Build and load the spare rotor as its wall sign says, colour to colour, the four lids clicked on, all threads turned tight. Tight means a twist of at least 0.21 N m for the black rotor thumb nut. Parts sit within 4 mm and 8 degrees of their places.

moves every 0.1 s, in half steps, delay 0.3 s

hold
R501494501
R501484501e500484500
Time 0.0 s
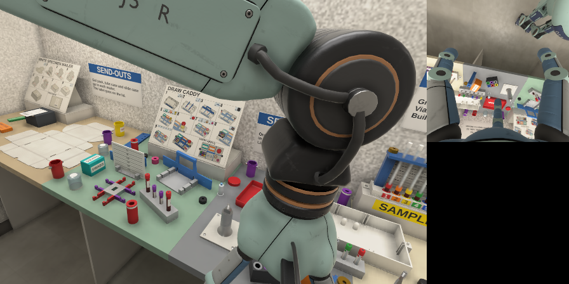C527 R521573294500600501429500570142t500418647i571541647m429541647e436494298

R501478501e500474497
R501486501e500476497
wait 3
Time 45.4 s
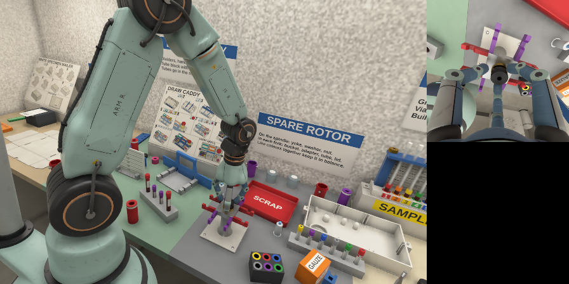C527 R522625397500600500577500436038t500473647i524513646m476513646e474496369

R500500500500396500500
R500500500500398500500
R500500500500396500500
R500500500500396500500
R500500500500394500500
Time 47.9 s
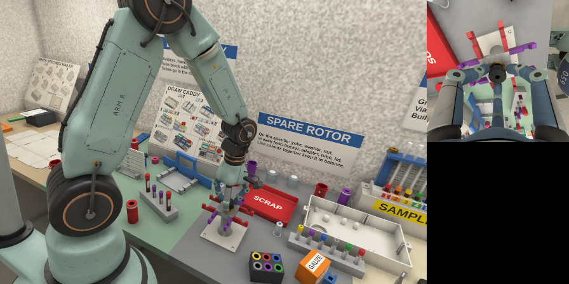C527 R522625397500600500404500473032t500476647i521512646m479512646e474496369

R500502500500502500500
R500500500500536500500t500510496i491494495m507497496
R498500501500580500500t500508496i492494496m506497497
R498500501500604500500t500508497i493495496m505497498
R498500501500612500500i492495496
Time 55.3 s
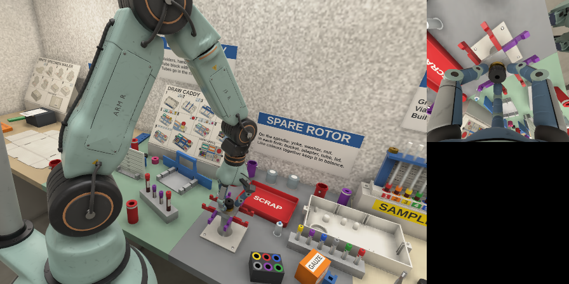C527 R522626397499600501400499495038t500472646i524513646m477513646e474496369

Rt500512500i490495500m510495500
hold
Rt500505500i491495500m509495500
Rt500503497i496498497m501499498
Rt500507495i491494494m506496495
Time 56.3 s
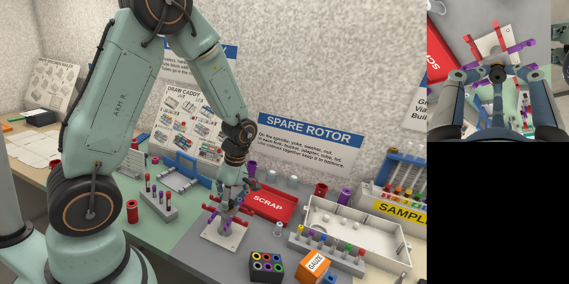C527 R522626397499600501401500483026t500478646i519511646m483510646e475496369

R497500499498612501500t500510496i489494495m508495496
R497500499499610503500t500511495i489493494m510494495
R497498499501610502500
R497498499500610500500
R496500500500610500500
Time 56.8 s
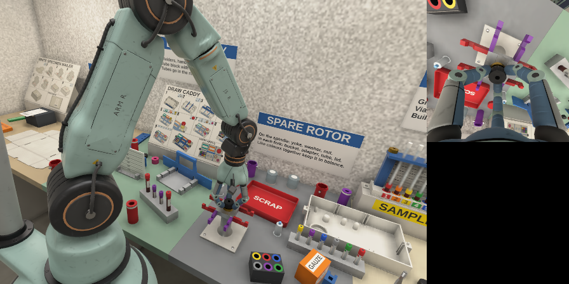C527 R523626397500600500425500567026t500478646i519511646m483510645e475496369

R496500500500608500500
R496498500501608502500
R496498500501610502500i491492495
R496498502499612503500
R496498502498612501500
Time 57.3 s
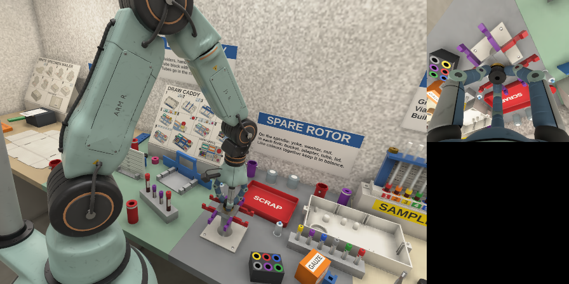C527 R523626397500600501508499600026t500478646i518511645m482509646e475496369

R496500502500608500500
R496498502500610500500
R496498502500610500500i492490495m512494494
R496500502500610500500
R497498503500608500500
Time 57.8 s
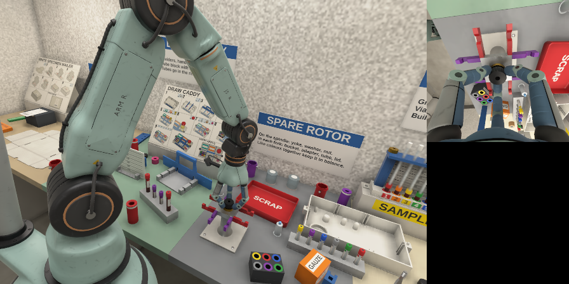C527 R523626397500600500594500535026t500479646i518511645m482510646e475496369

R497498503500608500500
R497498503502610499500t500508497i489490494m510492495
R499498503502610499500
R499498503500608500500
R499498503500608500500
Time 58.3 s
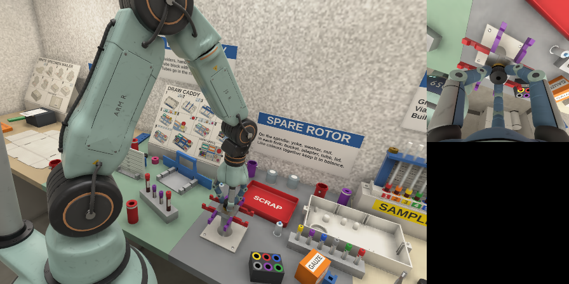C527 R522626396500600500584500446026t500480646i519511646m483512645e475496370

R499500503500610500500
R499500503500612500500
R499498503500610500500
R501498502500606500500t500509496i487492494m508492496
R501498502500574500500
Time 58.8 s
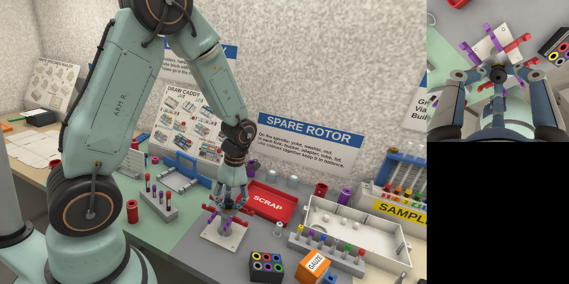C527 R522626397500600500488500401026t500479646i520510646m484511645e475496369

R500498500500530500500
Rt500507497i491494496m504495497
Ri492495496
hold
hold
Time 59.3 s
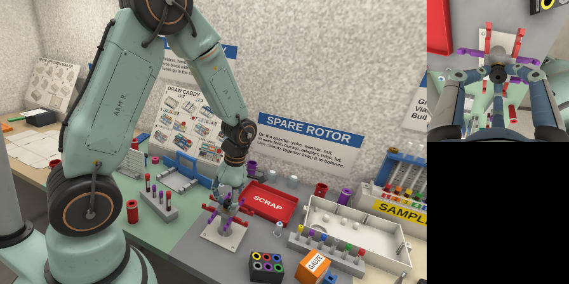C527 R522626397500600500424500435026t500478646i520510646m484510646e475496369

hold
R499498503
hold
Ri490494495
Rt500508497i489493495m506494497
Rt500510496i488492494m507493496
Rt500506498i492495497m504496498
Rt500501500i499499500m501499500
Rt500498500i502501500m498501500
Rt500496500i503502500m496502500
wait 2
Rt500499500m498501500
Rt500499500m498501501
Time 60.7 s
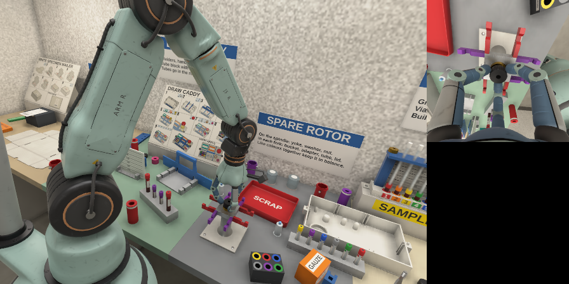C527 R522626397500600500424500435030t500477647i522512646m482511646e475496369

R499500498500484500500t500499500i500501500m498501501
R500500500500444500500t500499500m498501501
R500500500500412500500
R500500500500398500500
R500500500500396500500m499500500
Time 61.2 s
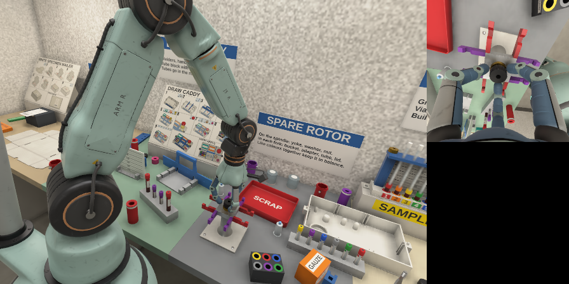C527 R522626397500600500431500428037t500473646i523513646m478513646e474496369

R500500500500396500500
R500500500500398500500
R500500500500396500500
R500500500500396500500
R500500500501396502500
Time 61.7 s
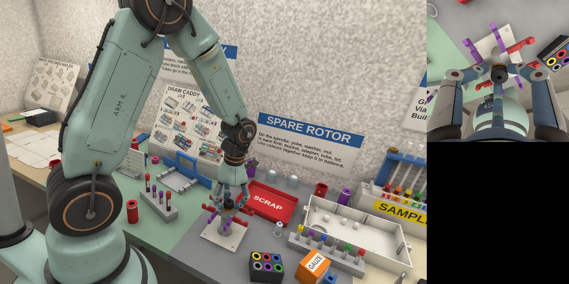C527 R522626397500600500519500402038t500473646i523514646m477514647e474496369

R500500500501398502500
R502500499502396499500
R500500500502396499500
R500500500500398500500
R500500500500396500500
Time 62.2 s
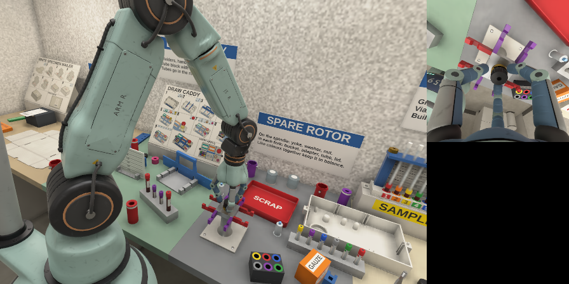C527 R522626397499600500592501460038t500473646i523514646m476514647e475496369

R500500500500396500500
R500500500500398500500
R500500500500398500500
R500500500500396500500
R500500500500396500500
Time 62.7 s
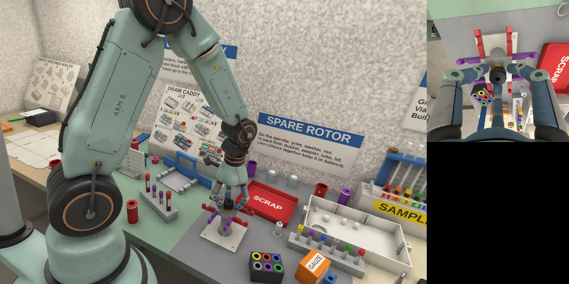C527 R522626397499600501585500553038t500473646i523514646m476514647e475496369

R500500500500396500500
R500500500500398500500
R500500500500396500500
R500500500502394499500
R500500500502396499500
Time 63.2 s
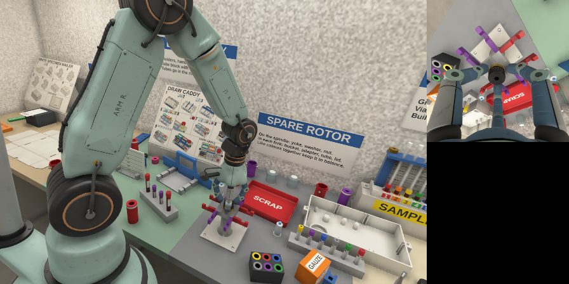C527 R522626397499600500514500599038t500473646i523514646m476514647e475496369

R500500500499398498500
R500500500499396498500
R500500500500394500500
R500500500500396500500
R500500500500398500500
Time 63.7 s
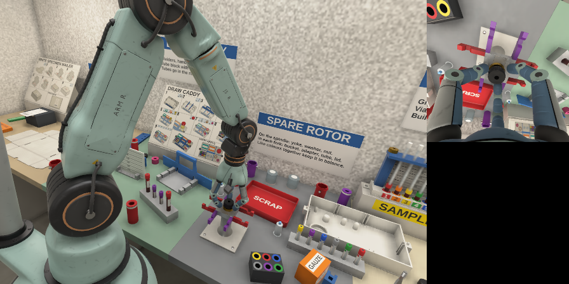C527 R522626397500600500420500560038t500473646i523514646m476514647e475496369

R500500500500414500500
R500500500500450500500
hold
hold
Rt500509500i492495500m508495500
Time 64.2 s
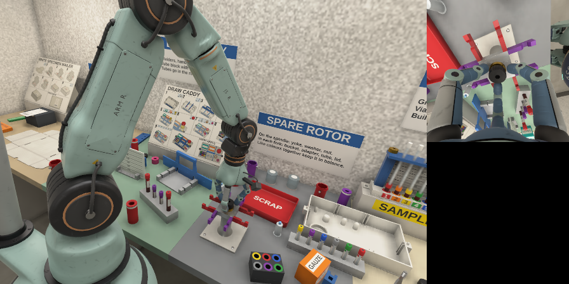C527 R522626397499600500403499477038t500473646i523514646m476514647e475496369

Rt500512500i490494500m510494500
Rt500511500i490494500m510494500
Rt500502498i497498498m502499498
Rt500506495i492494494m506497495
Rt500510493i487492491m511494492
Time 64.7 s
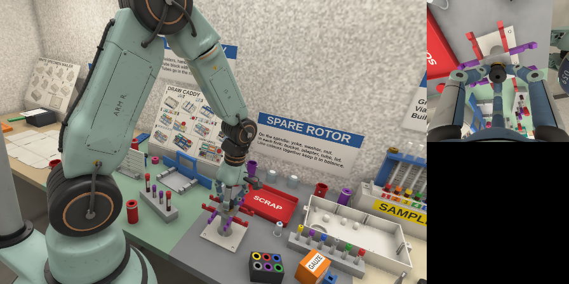C527 R522626397500600500403500475027t500478648i519512648m482510647e475496369

R498500501500518500500t500510495i488493493m510494494
R498498501500560500500m509495495
R500498500500594500500
R500498500500608500500m508495496
R497498499500610500500
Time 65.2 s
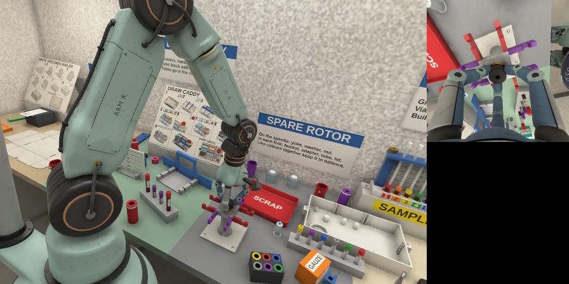C527 R522626397500600500401500485026t500478646i519511646m484509645e475496370

R497498499500608500500
R497498499500610500500
R497498499500612500500
R497498499501610502500
R496498500501610502500i491493495m510496495
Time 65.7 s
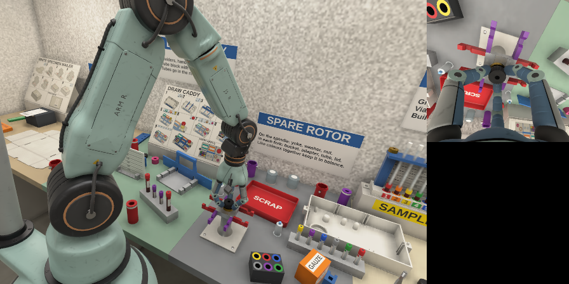C527 R523626397500600500426500568026t500477646i518511646m483509645e475496369

R496498500500610500500
R496498500498610501500
R496498500501610502500
R496498500501610502500
R496498502500610500500i492491495m511495495
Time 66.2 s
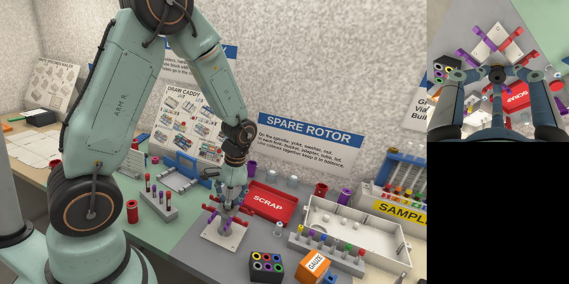C527 R523626397500600501520499598026t500478646i518511645m482509646e475496369

R496498502500610500500
R496498502501608502500
R496498502501608502500
R497498503500610500500
R497498503500610500500
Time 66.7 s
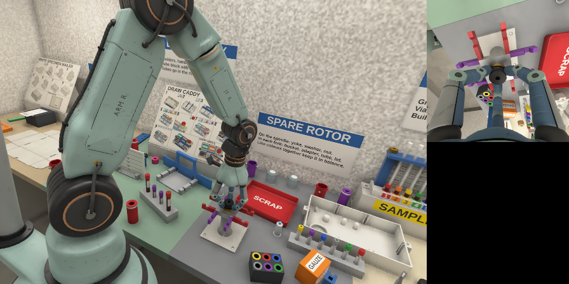C527 R523626397500600500595500533026t500479646i518511645m482511646e475496369

R497498503500610500500i490491495m510492495
R497498503500610500500
R497498503500610500500
R497498503500610500500
R499498503500610500500i488490493m509492495
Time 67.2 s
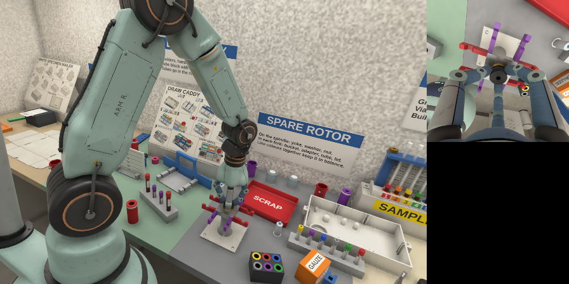C527 R522626396500600500570500429026t500479645i519512646m483511646e475496370

R499498503500610500500
R499498503500610500500
R499498503500610500500
R499498503500594500500
R499498503500552500500
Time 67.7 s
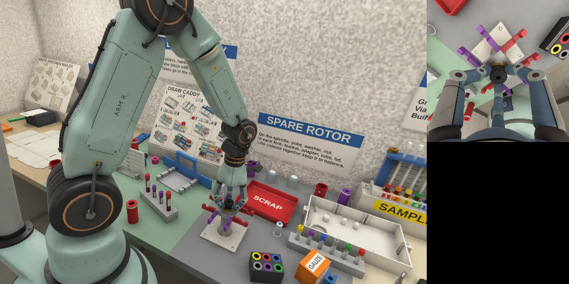C527 R522626397499600500475500403026t500479646i520511646m483511645e475496370

Ri487493494m507493496
hold
hold
Rt500505498i492495497m504496498
Rt500501500i499499500m501499500
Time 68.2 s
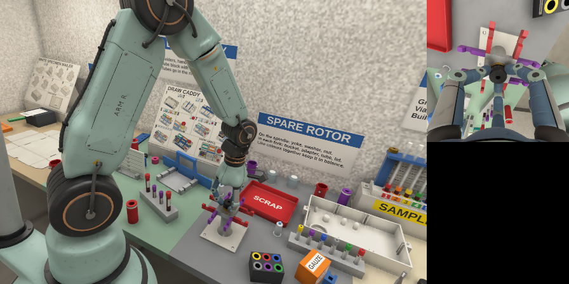C527 R522626397499600500429500430026t500478646i520510646m484510645e475496370

Rt500498500i502501500m499501500
Rt500497500i503502500m497502500
hold
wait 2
Rt500499500m497501500
R500500500500484500500t500498500
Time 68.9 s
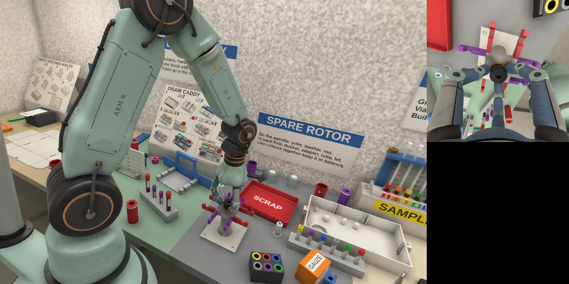C527 R522626397499600500429500429032t500476646i523512647m482512646e475496370

R500500500500440500500i501501500m497501501
R500500500500404500500m498501501
R500500500500392500500
R500500500502390499500m499500500
R500500500502390499500t500499501
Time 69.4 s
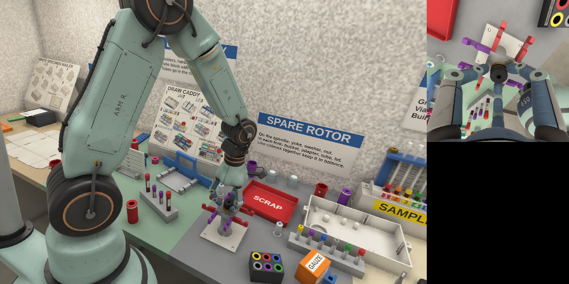C527 R522626397499600500453500412037t500473646i524513646m478513646e475496370

R499500498500388500500
R500500500500390500500
R500500500500388500500
R500500500500388500500
R500500500500388500500
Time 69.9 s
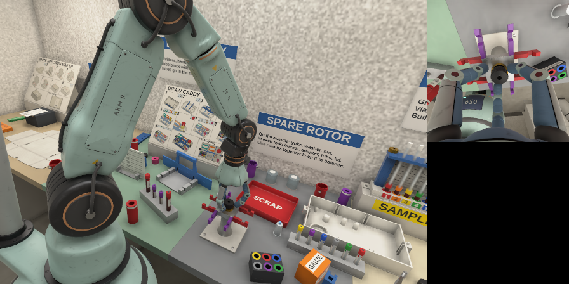C527 R522626397500600500542500409039t500472647i524514647m477514646e475496369

R500500500500388500500
R500500500500388500500
R500500500500390500500
R500500500500390500500
R500500500500390500500
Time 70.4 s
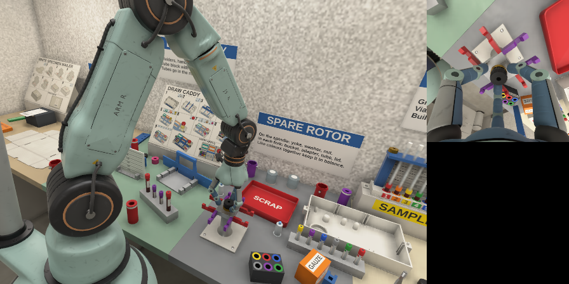C527 R522626397500600500600500501039t500472647i524514647m477514646e475496370

R500500500500388500500
R500500500500388500500
R500500500500390500500
R500500500500390500500
R500500500500390500500
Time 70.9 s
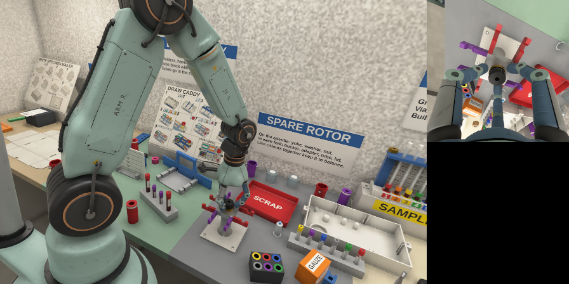C527 R522626397500600500550500587039t500472647i524514647m477514646e475496369

R500500500500388500500
R500500500500390500500
R500500500500390500500
R500500500500390500500
R500500500502390499500
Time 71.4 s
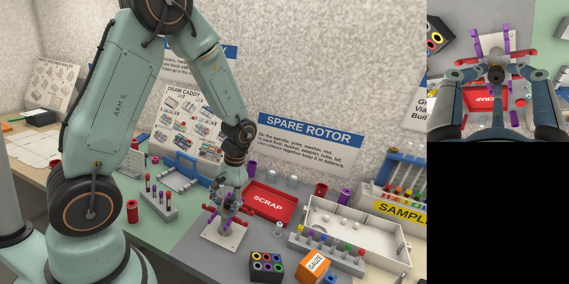C527 R522626397499600500451499587039t500472647i524514647m477514646e475496369

R500500500502406499500
R500500500500448500500
hold
hold
Rt500510500i492496500m508495500
